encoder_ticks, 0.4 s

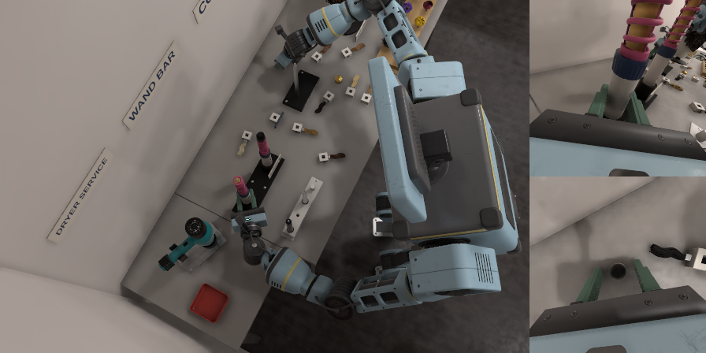R joints 117 81 -124 91 -116 45 69, 460 -612 19, 30 -25 -92, -66 -75 -1, 56. L joints 70 9 -49 59 -69 48 -80, 603 -74 88, 15 -96 -23, -99 -15 1, 33. Torso joints 420. Base. Camera 397 405 1719, 8 -31 -95, -100 3 -9
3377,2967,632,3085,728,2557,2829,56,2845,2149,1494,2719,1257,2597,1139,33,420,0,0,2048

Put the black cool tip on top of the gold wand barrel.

3374,2965,631,3083,728,2554,2829,16,2845,2150,1493,2721,1257,2598,1143,23,420,0,0,2048
